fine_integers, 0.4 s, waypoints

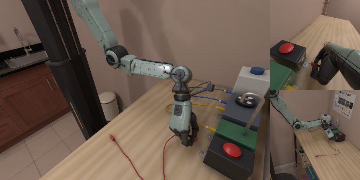R 665 -291 46, 44 -3 -90, -40 -90 -17, 0, tips 22 43 128, 25 67 130, 8 54 75, -14 52 68. Base. Camera 580 -653 520, -30 77 -56, 95 30 -9
66541,-29073,4572,-29137,6698,-6903,0,2223,4266,12816,2459,6731,13033,813,5379,7538,-1353,5183,6763,0,0,0

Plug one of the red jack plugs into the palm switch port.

66833,-29765,4295,-28927,8080,-6826,20,2439,5062,12419,2601,5931,12538,813,5479,7438,-1353,5183,6663,0,0,-2
